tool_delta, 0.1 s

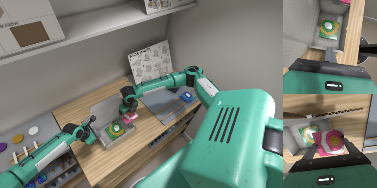R -19 851 525, 0 100 1, 77 -1 63, 95. L -184 865 383, 39 86 32, 64 0 -77, 0. Base. Camera 1799, 6 77 63, 100 -8 0

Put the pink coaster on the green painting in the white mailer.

R503464500500500500492 L500500500500500500501 B500500500
